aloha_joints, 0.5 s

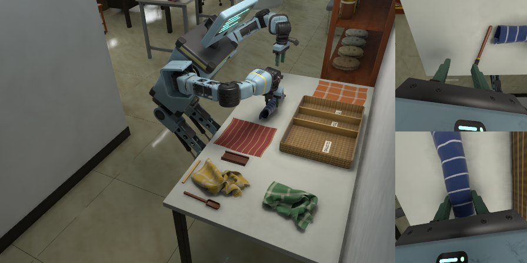R joints 132 24 -97 99 101 -71 -16, 507 -19 851, 0 26 -97, 100 0 0, 46. L joints 155 56 -103 114 110 -95 43, 455 272 963, 0 0 -100, -25 -97 0, 50. Torso joints 297. Base. Camera 907 -1525 1825, -41 69 -60, 88 47 -7
[2.700, 0.983, -1.790, 1.995, 1.929, -1.659, 0.744, 0.45, 2.305, 0.417, -1.687, 1.730, 1.756, -1.243, -0.281, 0.42, 0.297, 0.000, 0.000, 0.000]

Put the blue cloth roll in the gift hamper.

[2.694, 0.983, -1.793, 1.997, 1.924, -1.654, 0.744, 0.45, 2.368, 0.415, -1.686, 1.726, 1.770, -1.246, -0.072, 0.36, 0.300, 0.000, 0.000, 0.000]
